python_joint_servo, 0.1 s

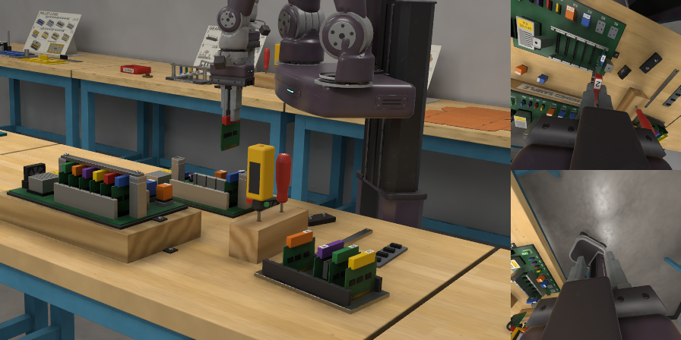R joints 72 -3 42 106 0 35 -23, 156 -477 1129, 0 0 -100, -75 -66 0, 40. L joints -29 7 31 123 -2 20 -99, 290 63 1091, -1 2 -100, -77 64 1, 11. Torso joints 873. Base. Camera 624 1849 1415, -21 -95 -24, -98 21 4
right.servo_j([1.251, -0.051, 0.742, 1.843, 0.005, 0.608, -0.409])
right.gripper.move(0.040)
left.servo_j([-0.508, 0.116, 0.536, 2.152, -0.033, 0.350, -1.722])
left.gripper.move(0.011)
torso.move(0.873)
base.move(0.000, 0.000, 0.000)

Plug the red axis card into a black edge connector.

right.servo_j([1.252, -0.051, 0.741, 1.842, 0.006, 0.610, -0.409])
left.servo_j([-0.561, 0.248, 0.609, 2.072, 0.006, 0.212, -1.846])
left.gripper.move(0.000)
